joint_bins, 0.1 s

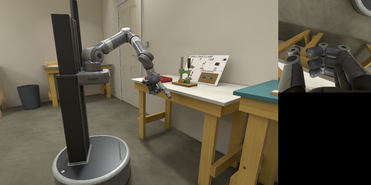R joints -47 63 -75 135 -62 -62 -16, 500 -140 753, 31 -12 -94, -45 86 -25, 44, tips 0 -93 176, 30 -25 119, 0 -25 119, -30 -25 119. Torso joints 648. Base. Camera 180 -1113 1043, 17 95 -25, 98 -18 -1

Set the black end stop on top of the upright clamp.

128 128 128 128 128 128 128 74 128 128 128 128 128 128 128 128 128 128 128 128 120 128 128 128
